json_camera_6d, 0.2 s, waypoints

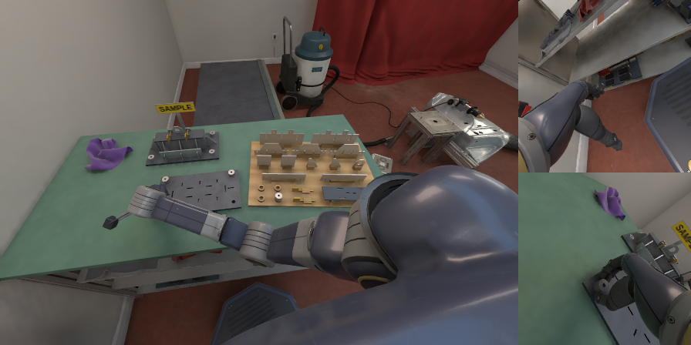R -359 128 680, 0 58 81, -61 -64 46, 28, tips 15 25 124, 24 69 125, 6 68 125, -10 42 57, -22 41 52. L -268 717 687, 0 61 79, 47 70 -54, 96, tips 15 12 123, 21 -106 124, 4 -106 125, -13 -107 122, -28 -104 102. Base. Head -28 52. Camera 1505, 0 -61 -79
{"right": {"position": [-0.359, 0.128, 0.680], "rotation": [-0.792, 0.494, -0.360, -0.611, -0.644, 0.461], "gripper": 0.028, "thumb": [0.015, 0.025, 0.124], "index": [0.024, 0.069, 0.125], "middle": [0.006, 0.068, 0.125], "ring": [-0.010, 0.042, 0.057], "little": [-0.022, 0.041, 0.052]}, "left": {"position": [-0.268, 0.717, 0.687], "rotation": [0.883, -0.373, 0.286, 0.470, 0.699, -0.539], "gripper": 0.096, "thumb": [0.015, 0.012, 0.123], "index": [0.021, -0.106, 0.124], "middle": [0.004, -0.106, 0.125], "ring": [-0.013, -0.107, 0.122], "little": [-0.028, -0.104, 0.102]}, "base": [0.000, 0.000, 0.000], "head": [-0.489, 0.914]}

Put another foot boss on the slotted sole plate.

{"right": {"position": [-0.358, 0.129, 0.681], "rotation": [-0.791, 0.494, -0.359, -0.611, -0.643, 0.461], "gripper": 0.037, "thumb": [0.015, 0.020, 0.124], "index": [0.024, 0.071, 0.125], "middle": [0.006, 0.071, 0.125], "ring": [-0.010, 0.041, 0.062], "little": [-0.021, 0.039, 0.056]}, "left": {"position": [-0.268, 0.717, 0.687], "rotation": [0.883, -0.373, 0.286, 0.470, 0.700, -0.538], "gripper": 0.096, "thumb": [0.015, 0.012, 0.123], "index": [0.021, -0.106, 0.124], "middle": [0.004, -0.106, 0.125], "ring": [-0.013, -0.107, 0.122], "little": [-0.028, -0.104, 0.102]}, "base": [0.000, 0.000, 0.000], "head": [-0.487, 0.914]}
